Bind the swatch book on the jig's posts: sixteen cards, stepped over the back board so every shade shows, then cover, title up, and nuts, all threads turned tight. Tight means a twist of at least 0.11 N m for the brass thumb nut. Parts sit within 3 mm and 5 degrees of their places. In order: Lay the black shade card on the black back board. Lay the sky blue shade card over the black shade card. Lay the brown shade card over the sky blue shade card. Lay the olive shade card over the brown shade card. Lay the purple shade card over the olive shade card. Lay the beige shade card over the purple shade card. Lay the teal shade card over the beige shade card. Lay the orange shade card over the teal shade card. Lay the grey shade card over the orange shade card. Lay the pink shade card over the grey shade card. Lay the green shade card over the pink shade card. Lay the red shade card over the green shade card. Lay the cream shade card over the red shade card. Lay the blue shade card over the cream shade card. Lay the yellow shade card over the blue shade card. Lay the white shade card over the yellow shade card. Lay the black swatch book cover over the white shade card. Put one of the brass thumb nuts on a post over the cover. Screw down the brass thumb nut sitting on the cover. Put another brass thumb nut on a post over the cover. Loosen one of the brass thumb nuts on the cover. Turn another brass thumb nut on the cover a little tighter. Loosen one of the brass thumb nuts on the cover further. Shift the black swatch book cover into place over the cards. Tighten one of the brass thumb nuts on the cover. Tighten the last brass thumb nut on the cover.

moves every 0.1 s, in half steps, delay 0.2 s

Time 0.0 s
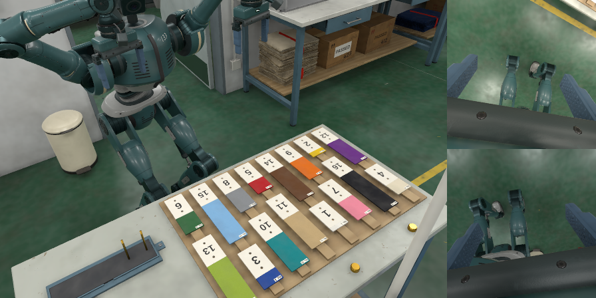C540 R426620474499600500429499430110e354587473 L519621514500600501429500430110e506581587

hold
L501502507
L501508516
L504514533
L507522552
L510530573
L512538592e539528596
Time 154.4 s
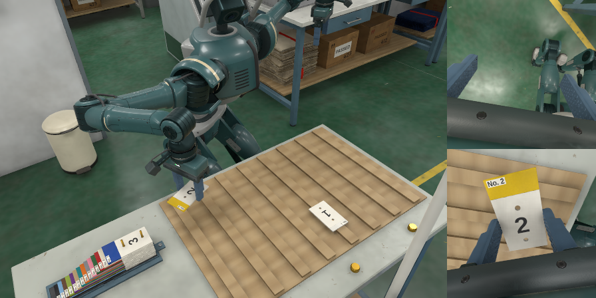C540 R470669404501600500420500560055e408629444 L591648589500600501453500412110e568627652

R413504429499530502500
R422506438498526504500
R437510449498520504500
R450512459497516501500
R467516470498510499500
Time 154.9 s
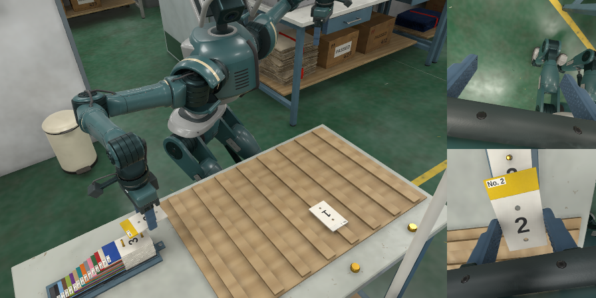C540 R444670383500600501441500581055e407628447 L591648589500600501453500412110e568627652

R479516482500506500500
R492510492
hold
hold
R500500500
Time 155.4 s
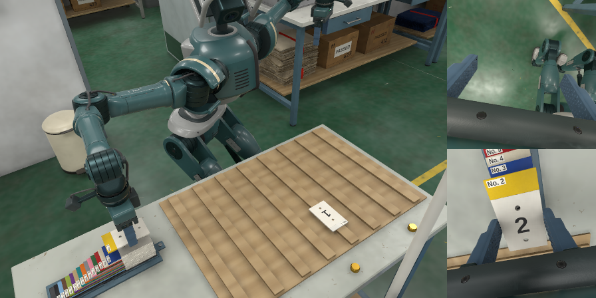C540 R438674378500600500446500584055e407628446 L591648589500600501453500412110e568627652

hold
R500504500
R500506500
R500508500
R501508498
R501510498
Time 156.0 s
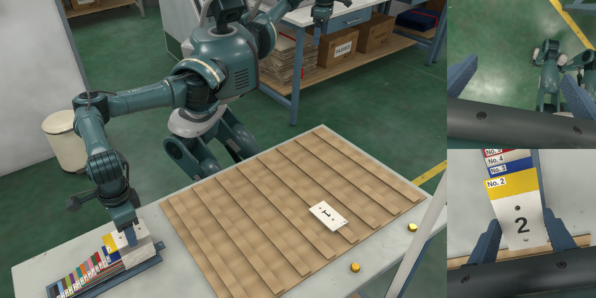C540 R438674378500600500446500584055e407628446 L591648589500600501453500412110e568627652

R500510500
R499510502
R500508500
hold
hold
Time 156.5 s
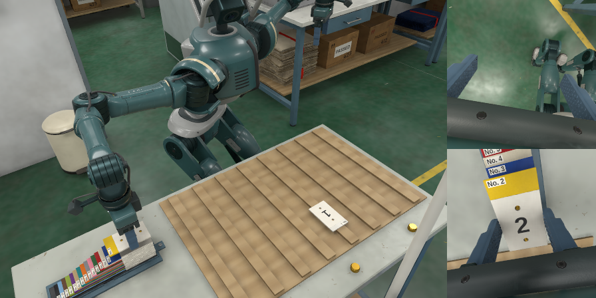C540 R438677378500600500446500584055e407628446 L591648589500600501453500412110e568627652

hold
R499510502
R499520502e497512503
R500518500
R500508500500498500511
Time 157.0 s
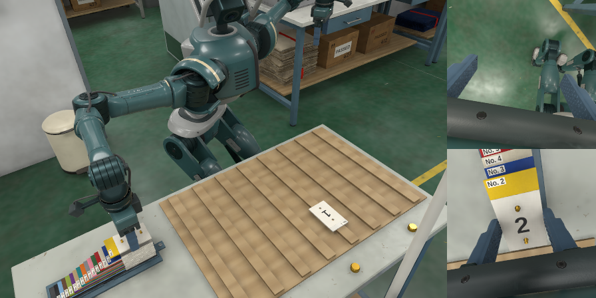C540 R438680378500600500446500584055e407629446 L591648589500600501453500412110e568627652

hold
hold
hold
R500498500
R500488500
R504476502
